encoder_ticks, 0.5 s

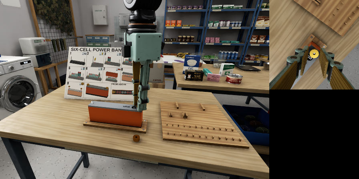R joints 44 48 96 0 35 105, 619 -577 113, 0 0 -100, -51 86 0, 31. Torso joints 223. Base. Camera 552 -119 363, 17 -90 -40, -98 -19 1
2554,2599,3143,2050,2449,3239,31,223,0,0,2048

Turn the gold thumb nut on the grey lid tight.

2554,2599,3143,2050,2450,2722,31,223,0,0,2048
